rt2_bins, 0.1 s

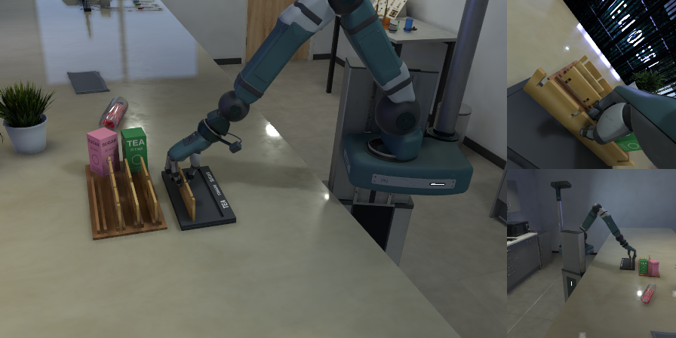R 148 -535 1061, -12 -10 -99, 32 -95 6, 2, tips 15 37 125, 24 54 126, 6 55 126. Base. Camera 1255 -344 1712, -88 -1 -48, -4 100 5

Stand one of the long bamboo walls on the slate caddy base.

0 128 128 128 128 128 128 232 128 126 128 128 130 128 128 130 128 128 128 128
